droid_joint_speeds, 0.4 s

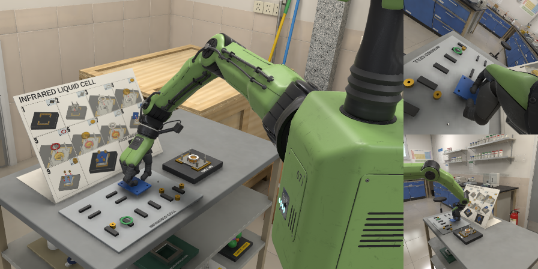R joints -60 104 65 50 66, 358 -558 21, -7 -1 -100, 70 71 -5, 6, tips 18 32 107, 18 61 108, 6 45 65, -10 42 57. Torso joints 706. Base. Camera 320 457 658, -12 -90 -42, -99 10 7

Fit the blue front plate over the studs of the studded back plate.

[0.02, 0.01, -0.08, 0.16, 0.04, 1.00, 0.000, 0.000, 0.000, 0.000, 0.000, 0.000, 0.000, 0.000, 0.000, 0.000, 0.000, 0.000, 0.000, 0.000, 0.000, 0.000]
